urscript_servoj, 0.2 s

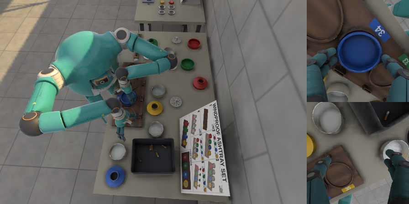R joints 131 59 -96 112 97 -69 151, 497 -79 112, 20 6 -98, 31 -95 0, 122, tips 0 -70 145, 12 69 147, -12 69 147. L joints 98 45 -62 138 -91 100 -73, 299 62 53, 0 1 -100, -100 10 0, 102, tips 0 63 145, 12 -56 146, -12 -55 147. Torso joints 401. Base. Camera 823 -181 992, -36 31 -88, 68 74 -1
servoj([2.2879, 1.0295, -1.6797, 1.9471, 1.6956, -1.2070, 2.6345]) # right
rq_move(8) # right
set_thumb([0.000, -0.070, 0.145]) # right
set_index([0.012, 0.069, 0.147]) # right
set_middle([-0.012, 0.069, 0.147]) # right
servoj([1.7031, 0.7884, -1.0864, 2.4037, -1.5905, 1.7396, -1.2765]) # left
rq_move(50) # left
set_thumb([0.000, 0.063, 0.145]) # left
set_index([0.012, -0.056, 0.146]) # left
set_middle([-0.012, -0.055, 0.147]) # left
set_torso([0.401])
set_base([0.000, 0.000, 0.0000])

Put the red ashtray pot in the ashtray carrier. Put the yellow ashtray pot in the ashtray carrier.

servoj([2.2884, 1.0266, -1.6797, 1.9453, 1.6958, -1.2077, 2.6355]) # right
set_thumb([0.000, -0.071, 0.145]) # right
servoj([1.7294, 0.8691, -1.0057, 2.3882, -1.4961, 1.7517, -1.2990]) # left
rq_move(41) # left
set_thumb([0.000, 0.066, 0.145]) # left
set_index([0.012, -0.062, 0.146]) # left
set_middle([-0.012, -0.060, 0.147]) # left
set_base([0.000, 0.000, 0.0002])
